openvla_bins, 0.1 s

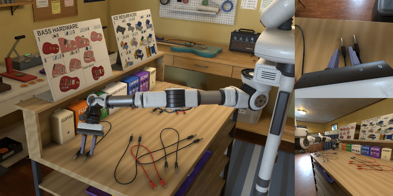R -259 231 1301, -12 96 -25, -99 -9 13, 30. Base. Camera 1600, 3 -92 -39

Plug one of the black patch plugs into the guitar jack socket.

128 130 129 128 128 128 69 128 128 128
